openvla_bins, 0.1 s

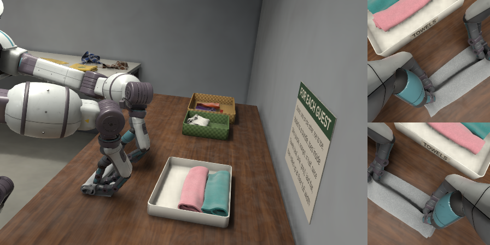R -262 191 1098, -64 64 42, 76 62 21, 0, tips 22 45 154, 30 64 155, 6 63 154. L -229 134 1268, -67 70 26, -72 -70 4, 0, tips 21 -41 155, 29 -62 155, 6 -61 154. Base. Camera 1402, 9 -94 -33

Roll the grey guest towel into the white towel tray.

130 128 128 125 130 122 0 127 118 130 128 138 130 128 136 130 129 128 127 128 129 119 0 128 138 130 128 118 130 128 120 129 128 128 128
